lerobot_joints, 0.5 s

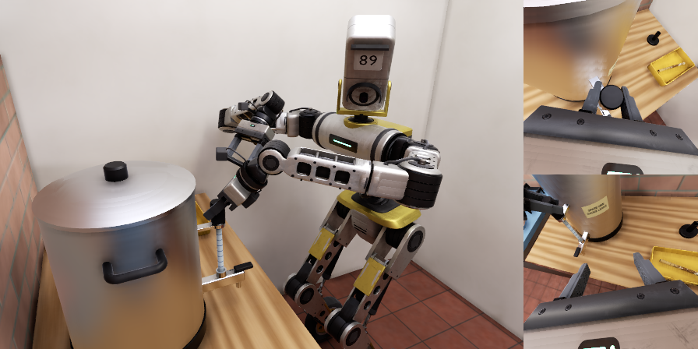R joints 87 47 -57 138 -115 97 67, 411 -125 305, 72 18 -67, 25 -97 0, 79. L joints 102 35 -91 84 -80 52 -2, 595 63 277, 45 -54 -71, -77 -64 0, 33. Torso joints 299. Base. Camera 933 767 702, -51 -76 -40, -83 56 0
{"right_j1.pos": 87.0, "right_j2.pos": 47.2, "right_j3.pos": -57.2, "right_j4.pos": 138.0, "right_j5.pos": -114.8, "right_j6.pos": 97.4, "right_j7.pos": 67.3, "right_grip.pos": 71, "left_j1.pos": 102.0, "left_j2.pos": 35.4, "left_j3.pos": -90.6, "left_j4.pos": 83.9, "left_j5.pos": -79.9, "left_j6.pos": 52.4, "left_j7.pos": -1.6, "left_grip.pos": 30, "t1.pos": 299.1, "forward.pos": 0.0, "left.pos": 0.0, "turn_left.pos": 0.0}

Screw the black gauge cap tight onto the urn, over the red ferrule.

{"right_j1.pos": 86.7, "right_j2.pos": 47.3, "right_j3.pos": -57.5, "right_j4.pos": 138.3, "right_j5.pos": -115.3, "right_j6.pos": 97.2, "right_j7.pos": 67.4, "right_grip.pos": 71, "left_j1.pos": 92.2, "left_j2.pos": 25.5, "left_j3.pos": -74.2, "left_j4.pos": 57.1, "left_j5.pos": -61.5, "left_j6.pos": 77.6, "left_j7.pos": -53.3, "left_grip.pos": 42, "t1.pos": 301.9, "forward.pos": 0.1, "left.pos": 0.0, "turn_left.pos": 0.0}
